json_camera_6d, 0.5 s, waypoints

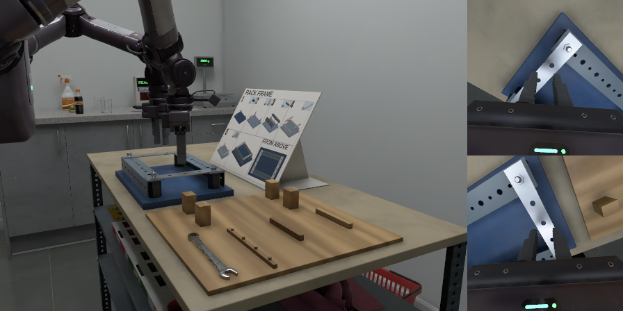R -130 5 960, 1 98 20, 10 20 -97, 24. L -231 -48 1221, 1 98 20, 87 9 -48, 24. Base. Camera 309, -1 -98 -20
{"right": {"position": [-0.130, 0.005, 0.960], "rotation": [0.995, -0.027, 0.092, 0.096, 0.203, -0.975], "gripper": 0.024}, "left": {"position": [-0.231, -0.048, 1.221], "rotation": [0.484, -0.183, 0.856, 0.875, 0.091, -0.476], "gripper": 0.024}, "base": [0.000, 0.000, 0.000]}

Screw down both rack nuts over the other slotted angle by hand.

{"right": {"position": [-0.161, 0.008, 0.951], "rotation": [0.377, -0.192, 0.906, 0.926, 0.069, -0.371], "gripper": 0.024}, "left": {"position": [-0.241, -0.048, 1.221], "rotation": [-0.520, -0.169, 0.837, 0.854, -0.112, 0.508], "gripper": 0.024}, "base": [0.000, 0.000, 0.000]}
